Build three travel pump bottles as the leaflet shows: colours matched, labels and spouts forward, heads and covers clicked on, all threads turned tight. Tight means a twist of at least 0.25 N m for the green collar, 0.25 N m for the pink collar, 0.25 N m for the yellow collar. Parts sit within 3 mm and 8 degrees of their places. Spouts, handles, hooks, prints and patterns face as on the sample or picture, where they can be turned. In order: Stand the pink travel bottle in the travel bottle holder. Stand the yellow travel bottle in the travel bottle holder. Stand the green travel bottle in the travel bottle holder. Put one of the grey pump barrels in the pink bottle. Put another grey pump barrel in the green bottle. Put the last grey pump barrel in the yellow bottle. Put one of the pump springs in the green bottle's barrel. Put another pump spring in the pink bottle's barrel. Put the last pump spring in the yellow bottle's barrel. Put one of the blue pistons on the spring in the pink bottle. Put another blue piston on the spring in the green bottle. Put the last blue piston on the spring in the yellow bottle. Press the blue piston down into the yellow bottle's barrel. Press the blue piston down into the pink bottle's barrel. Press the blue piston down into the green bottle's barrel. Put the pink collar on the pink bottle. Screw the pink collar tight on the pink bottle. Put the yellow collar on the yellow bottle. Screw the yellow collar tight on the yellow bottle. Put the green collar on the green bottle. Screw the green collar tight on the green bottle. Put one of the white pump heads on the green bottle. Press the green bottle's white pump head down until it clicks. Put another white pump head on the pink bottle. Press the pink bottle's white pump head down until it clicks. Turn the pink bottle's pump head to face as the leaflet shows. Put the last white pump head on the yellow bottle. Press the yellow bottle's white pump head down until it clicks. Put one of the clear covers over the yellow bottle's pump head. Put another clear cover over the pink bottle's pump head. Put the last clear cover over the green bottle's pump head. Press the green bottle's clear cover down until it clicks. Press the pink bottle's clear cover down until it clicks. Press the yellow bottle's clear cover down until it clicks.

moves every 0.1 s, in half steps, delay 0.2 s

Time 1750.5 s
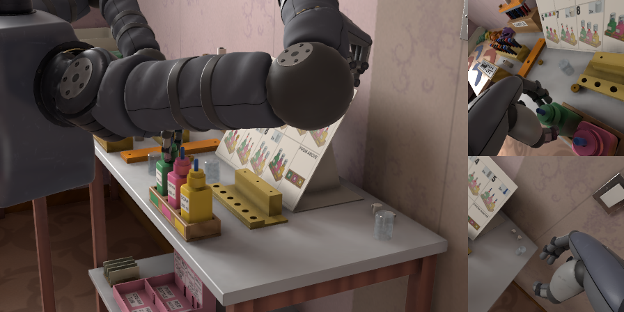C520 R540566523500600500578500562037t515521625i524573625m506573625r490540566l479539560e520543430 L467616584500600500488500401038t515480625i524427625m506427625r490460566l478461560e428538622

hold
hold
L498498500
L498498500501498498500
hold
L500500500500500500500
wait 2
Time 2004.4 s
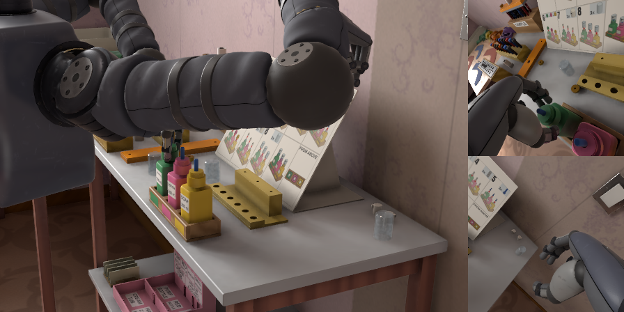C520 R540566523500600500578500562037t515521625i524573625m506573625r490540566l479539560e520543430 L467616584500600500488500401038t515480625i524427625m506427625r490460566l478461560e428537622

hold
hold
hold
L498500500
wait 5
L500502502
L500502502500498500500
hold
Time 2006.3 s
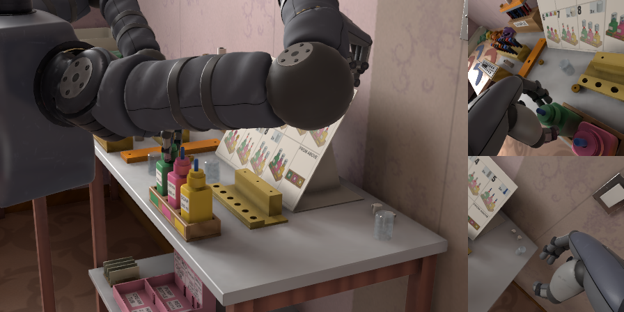C520 R540566523500600500578500562037t515521625i524573625m506573625r490540566l479539560e520543430 L467616584500600500489500401038t515480625i524427625m506427625r490460566l478461560e428538622

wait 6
L500500500498498500500
hold
hold
hold
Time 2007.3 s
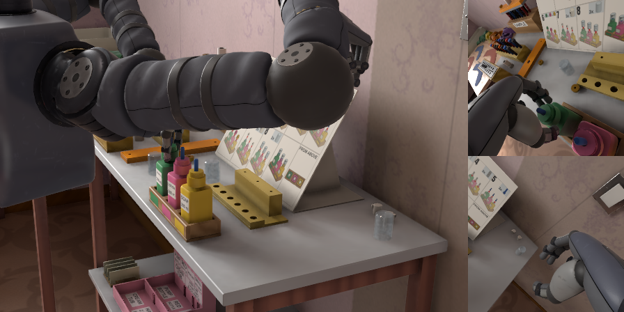C520 R540566523500600500578500562037t515521625i524573625m506573625r490540566l479539560e520543430 L467616584500600500489500401038t515480625i524427625m506427625r490460566l478461560e428537622

hold
hold
L498500500
L498500500502502500500
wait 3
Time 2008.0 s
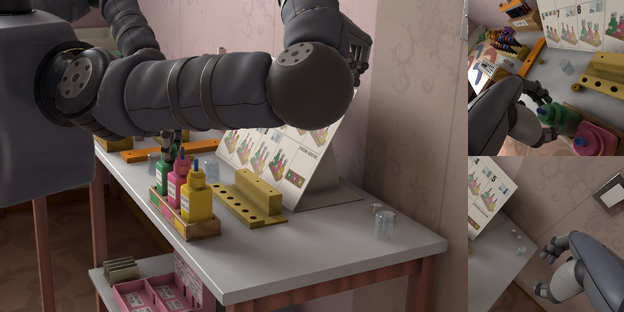C520 R540566523500600500578500562037t515521625i524573625m506573625r490540566l479539560e520543430 L467616584500600500489500401038t515480625i524427625m506427625r490460566l478461560e428538622

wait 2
L500500500500498498500
hold
L500500500500500500500
hold
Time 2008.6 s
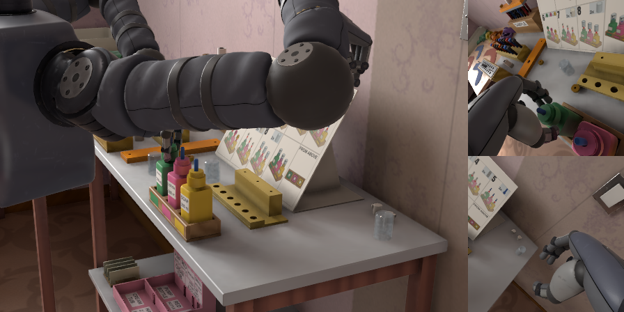C520 R540566523500600500578500562037t515521625i524573625m506573625r490540566l479539560e520543430 L467616584501600500489500401038t515480625i524427625m506427625r490460566l478461560e428538622

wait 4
L500498500
hold
hold
L500500502
hold
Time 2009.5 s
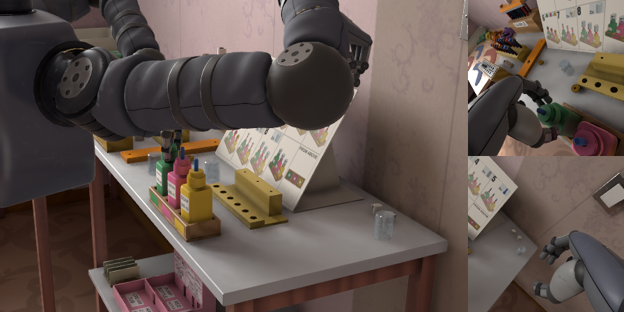C520 R540566523500600500578500562037t515521625i524573625m506573625r490540566l479539560e520543430 L467616584500600500489500401038t515480625i524427625m506427625r490460566l478461560e428537622

L500500500
hold
hold
L500502500500500502500
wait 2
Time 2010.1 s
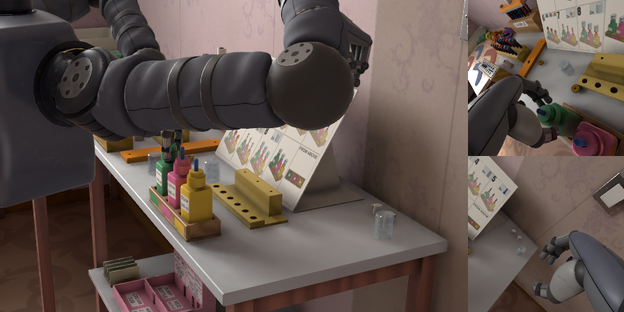C520 R540566523500600500578500562037t515521625i524573625m506573625r490540566l479539560e520543430 L467616584500600500489500401038t515480625i524427625m506427625r490460566l478461560e428537622

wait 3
L498500500500502500500
L498498499500502498500
hold
hold
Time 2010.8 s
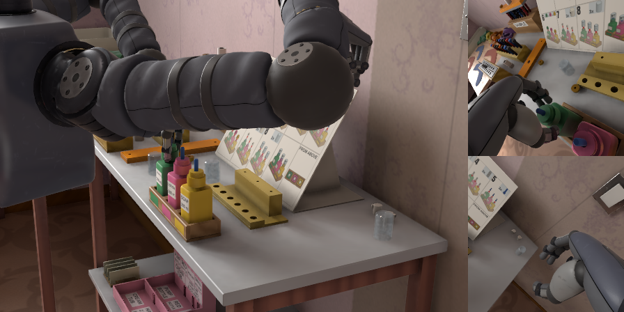C520 R540566523500600500578500562037t515521625i524573625m506573625r490540566l479539560e520543430 L467616584499600500488500401038t515480625i524427625m506427625r490460566l478461560e428538622

hold
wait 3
L500502502499498502500
hold
L500500500500500500500
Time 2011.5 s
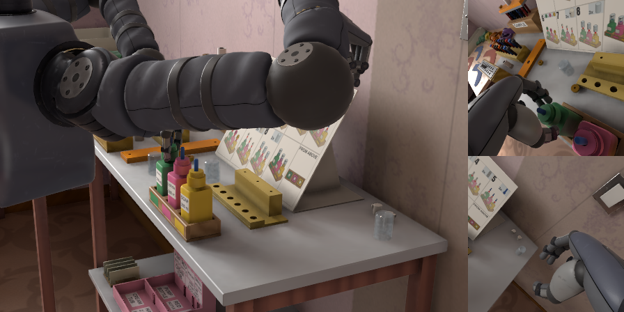C520 R540566523500600500578500562037t515521625i524573625m506573625r490540566l479539560e520543430 L467616584500600500488500401038t515480625i524427625m506427625r490460566l478461560e428537622

hold
hold
hold
hold
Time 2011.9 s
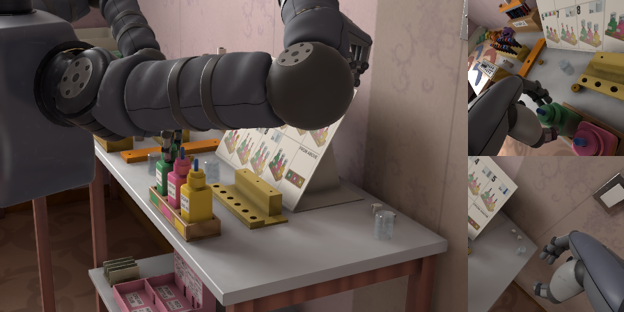C520 R540566523500600500578500562037t515521625i524573625m506573625r490540566l479539560e520543430 L467616584500600500488500401038t515480625i524427625m506427625r490460566l478461560e428538622

hold
L500498498
L500498498501500498500
hold
L498500500500500500500
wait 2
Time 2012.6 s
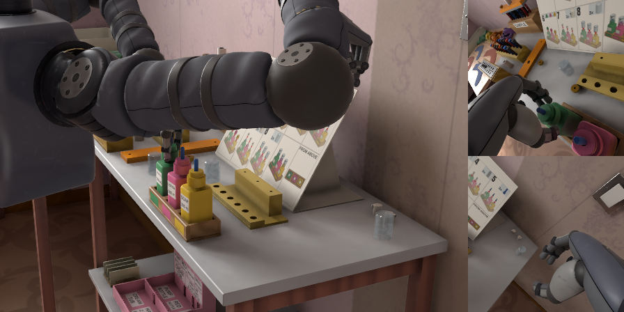C520 R540566523500600500578500562037t515521625i524573625m506573625r490540566l479539560e520543430 L467616584501600500488500401038t515480625i524427625m506427625r490460566l478461560e428538622

hold
hold
L500502502
L500502502500500502500
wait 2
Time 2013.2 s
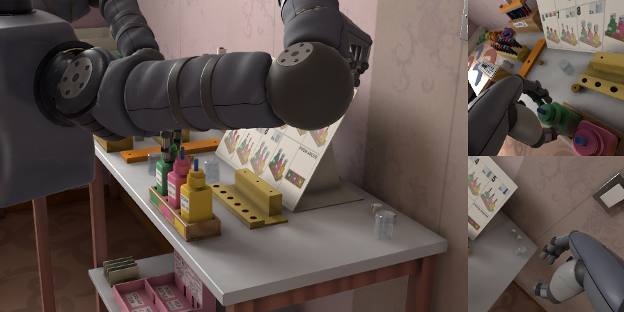C520 R540566523500600500578500562037t515521625i524573625m506573625r490540566l479539560e520543430 L467616584500600500488500401038t515480625i524427625m506427625r490460566l478461560e428538622

hold
hold
hold
L500498500500500498500
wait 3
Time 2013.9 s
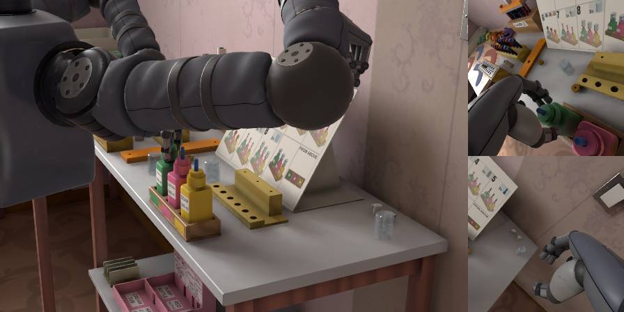C520 R540566523500600500578500562037t515521625i524573625m506573625r490540566l479539560e520543430 L467616584500600500488500401038t515480625i524427625m506427625r490460566l478461560e428538622

hold
hold
hold
L500502500
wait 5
L498498499498498500500
hold
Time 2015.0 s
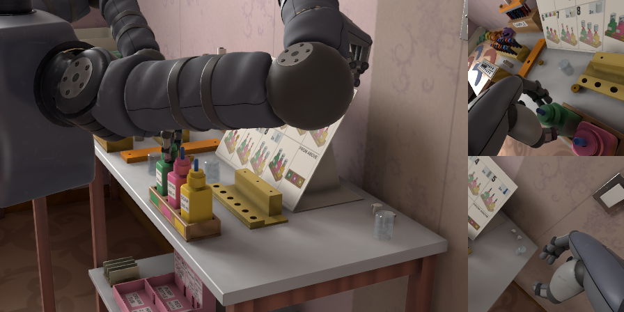C520 R540566523500600500578500562037t515521625i524573625m506573625r490540566l479539560e520543430 L467616584500600500488500401038t515480625i524427625m506427625r490460566l478461560e428538622

hold
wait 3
L500500502502500501500
L500500502502502501500
hold
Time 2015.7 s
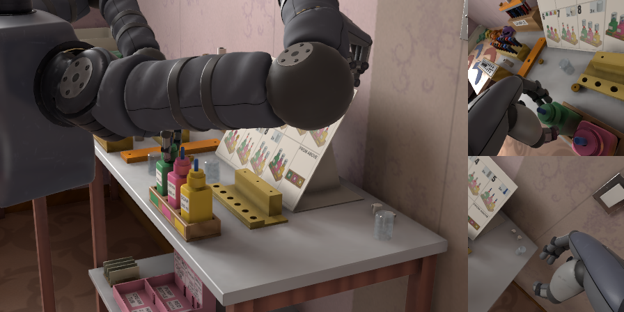C520 R540566523500600500578500562037t515521625i524573625m506573625r490540566l479539560e520543430 L467616584500600499489499401038t515480625i524427625m506427625r490460566l478461560e427538622

L500500500
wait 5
L500500500500500498500
hold
hold
hold
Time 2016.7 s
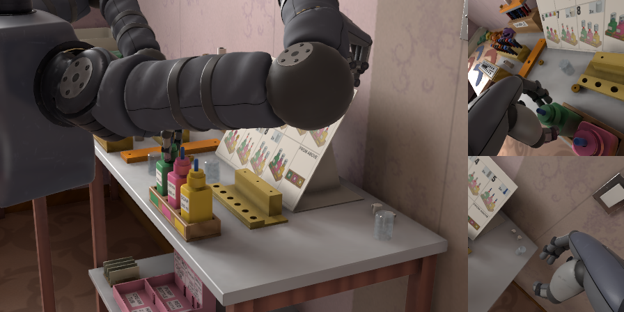C520 R540566523500600500578500562037t515521625i524573625m506573625r490540566l479539560e520543430 L467616584500600500488500401038t515480625i524427625m506427625r490460566l478461560e428538622

hold
hold
L500500498
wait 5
L499500502
hold
hold
hold
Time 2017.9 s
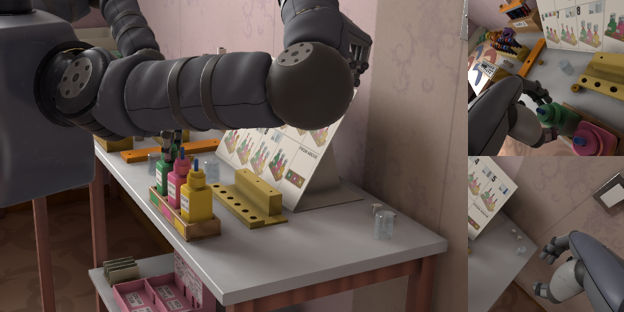C520 R540566523500600500578500562037t515521625i524573625m506573625r490540566l479539560e520543430 L467616584500600500488500401038t515480625i524427625m506427625r490460566l478461560e428538622

hold
hold
hold
L500498500
L500498500500500502500
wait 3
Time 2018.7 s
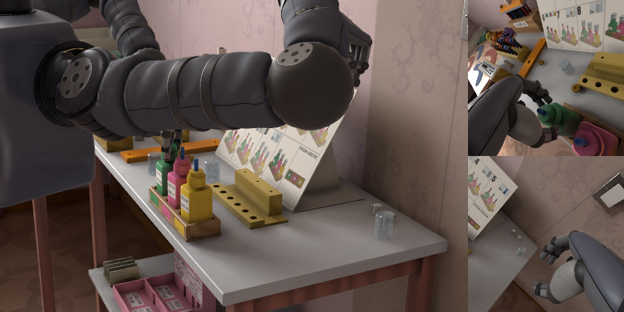C520 R540566523500600500578500562037t515521625i524573625m506573625r490540566l479539560e520543430 L467616584499600500489500401038t515480625i524427625m506427625r490460566l478461560e428538622

hold
L500500498
L500502498
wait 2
L500500500500500498500
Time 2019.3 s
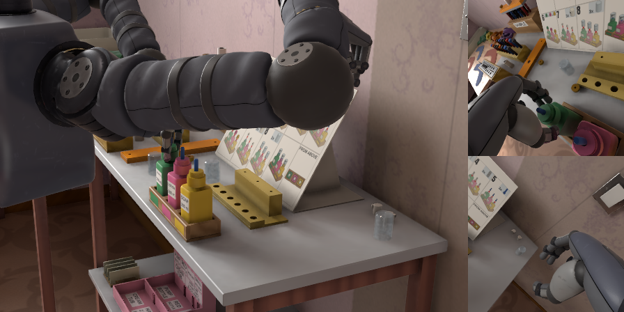C520 R540566523500600500578500562037t515521625i524573625m506573625r490540566l479539560e520543430 L467616584499600500488500401038t515480625i524427625m506427625r490460566l478461560e428538622

hold
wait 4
L499498502
L499498502498498500500
hold
